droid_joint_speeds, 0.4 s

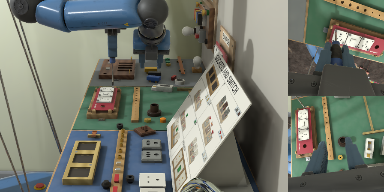R joints 14 14 82 42 -104 84, 510 -175 180, 0 67 -75, 100 0 -1, 37. L joints -29 0 105 0 -105 34, 387 46 153, 0 0 -100, 9 -100 0, 22. Torso joints 720. Base. Camera 487 -1382 510, 0 94 -34, 100 0 1

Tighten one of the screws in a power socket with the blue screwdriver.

[0.00, 0.00, 0.00, 0.00, 0.00, 0.00, 0.61, 0.01, 0.00, -0.01, 0.00, 0.00, 2.23, 1.00, 0.000, 0.000, 0.000, 0.000]
